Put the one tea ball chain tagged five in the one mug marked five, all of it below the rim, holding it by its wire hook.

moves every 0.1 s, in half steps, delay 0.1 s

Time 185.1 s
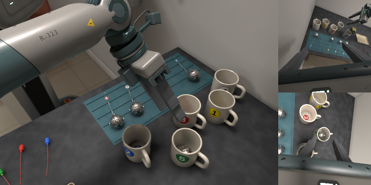C547 R515603331548586484549458424060e420541285 L501571457534565432440459431128e448469558

done
